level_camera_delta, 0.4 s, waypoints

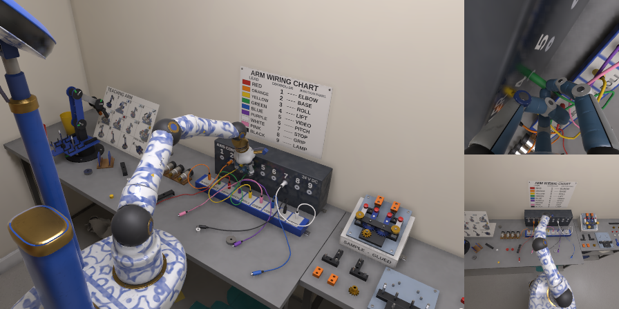R 81 919 1343, 22 93 29, -54 36 -76, 22, tips 0 29 101, 8 11 145, -8 11 145. Base. Camera 1841, 0 53 85, 100 -1 0

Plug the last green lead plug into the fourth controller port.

R496502494501500499479t500500501i487489492m513490492 B500500500
